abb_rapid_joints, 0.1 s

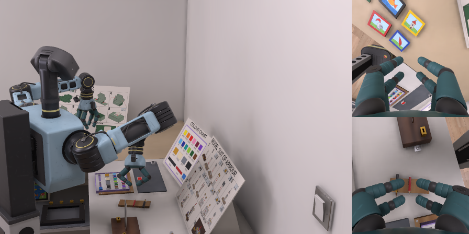R joints 112 12 -123 102 -59 84 115, 339 -92 74, -31 -36 -88, -77 64 1, 19, tips 19 -17 109, 19 17 109, -19 17 109, -19 -17 109. L joints 104 81 -96 95 93 -97 -153, 444 457 165, 0 0 -100, 98 21 0, 27, tips 19 22 131, 19 -22 131, -19 -21 131, -19 21 131. Torso joints 643. Base. Camera -627 -1516 931, 60 73 -31, 78 -63 2
T_ROB_R: MoveAbsJ [111.6,11.8,-123.2,102.4,-58.8,84.3,114.9], vmax, fine, tool0;
T_ROB_R: g_MoveTo 18.6;
T_ROB_R: Set_thumb [18.6,-17.3,108.8];
T_ROB_R: Set_index [18.6,17.5,108.8];
T_ROB_R: Set_middle [-18.6,17.5,108.8];
T_ROB_R: Set_ring [-18.6,-17.5,108.7];
T_ROB_L: MoveAbsJ [104.2,80.6,-96.2,94.8,92.8,-97.2,-153.4], vmax, fine, tool0;
T_ROB_L: g_MoveTo 27.3;
T_ROB_L: Set_thumb [18.6,21.8,130.9];
T_ROB_L: Set_index [18.6,-21.7,131.0];
T_ROB_L: Set_middle [-18.6,-21.3,131.0];
T_ROB_L: Set_ring [-18.6,21.0,131.2];
Set_torso [643.3];
Set_base [0.0,0.0,0.0];

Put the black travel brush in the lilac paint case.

T_ROB_R: MoveAbsJ [110.8,13.8,-125.7,101.5,-59.4,85.5,113.2], vmax, fine, tool0;
T_ROB_R: Set_thumb [18.6,-17.1,108.2];
T_ROB_R: Set_index [18.6,17.0,108.9];
T_ROB_R: Set_middle [-18.6,17.5,108.9];
T_ROB_R: Set_ring [-18.6,-17.2,108.9];
T_ROB_L: g_MoveTo 27.4;
T_ROB_L: Set_thumb [18.6,21.4,130.8];
T_ROB_L: Set_index [18.6,-21.1,130.9];
T_ROB_L: Set_middle [-18.6,-21.6,130.3];
T_ROB_L: Set_ring [-18.6,20.6,130.9];
Set_base [-0.1,0.1,0.0];
